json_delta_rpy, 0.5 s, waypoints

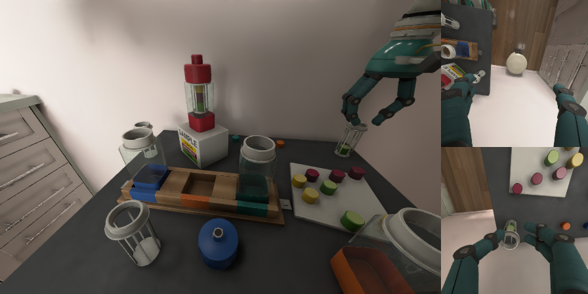R 541 -312 126, 1 -1 -100, 13 99 -1, 31, tips 0 -25 146, 12 24 147, -12 24 147. L 439 421 317, 1 0 -100, -1 100 0, 126, tips 0 75 145, 12 -74 147, -12 -74 147. Base. Head 4 33. Camera 197 5 255, 84 5 -55, 6 -100 0

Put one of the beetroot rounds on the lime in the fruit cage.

{"right": {"position": {"x": -59.5, "y": 16.5, "z": -37.5}, "rotation": {"roll": 0.1, "pitch": -0.2, "yaw": -32.5}, "thumb": {"thumb_x": 0.0, "thumb_y": -0.5, "thumb_z": -0.1}, "index": {"index_x": 0.0, "index_y": -0.3, "index_z": 0.0}, "middle": {"middle_x": 0.0, "middle_y": -0.7, "middle_z": -0.1}}, "left": {"position": {"x": 0.4, "y": 0.1, "z": -0.3}}, "base": {"forward": -0.2, "left": 0.1, "turn_left": 0.0}}
